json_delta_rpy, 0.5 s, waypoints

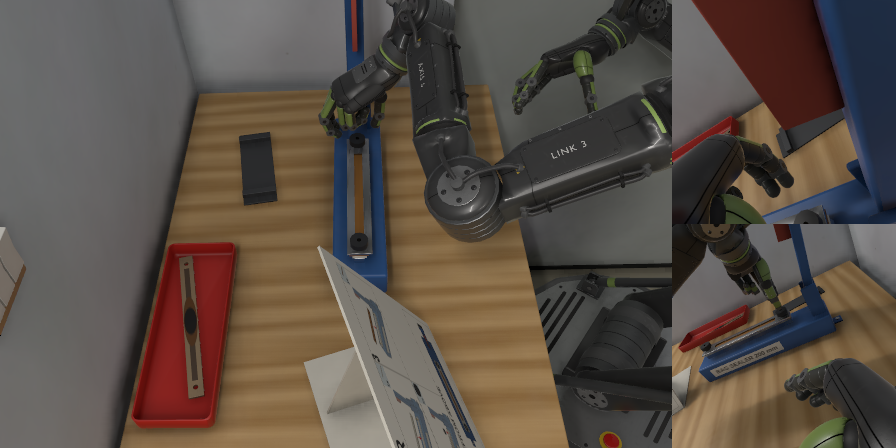R 277 77 132, -34 81 -47, 94 34 -10, 96, tips 15 -12 123, 21 106 124, 4 106 125, -13 107 122, -28 104 102. L 527 295 121, 1 0 -100, -64 -77 0, 51, tips 15 -14 124, 23 -80 125, 6 -80 125, -10 -40 66, -21 -39 60. Base. Camera 26 915 839, 42 -47 -78, -78 -63 -5

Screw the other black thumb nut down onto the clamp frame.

{"right": {"position": {"x": -0.9, "y": 0.5, "z": 0.2}, "rotation": {"roll": 0.0, "pitch": -0.1, "yaw": 0.0}, "thumb": {"thumb_x": -0.1, "thumb_y": 0.0, "thumb_z": 0.0}}, "left": {"position": {"x": -1.3, "y": 1.6, "z": -10.0}, "rotation": {"roll": 0.2, "pitch": 0.2, "yaw": -0.1}, "grip": 0.46, "thumb": {"thumb_x": 0.0, "thumb_y": -5.0, "thumb_z": 0.0}, "index": {"index_x": 0.0, "index_y": 4.0, "index_z": 0.0}, "middle": {"middle_x": 0.0, "middle_y": 5.0, "middle_z": 0.0}, "ring": {"ring_x": 0.0, "ring_y": -0.1, "ring_z": 0.1}, "little": {"little_x": 0.2, "little_y": 0.0, "little_z": 0.1}}}
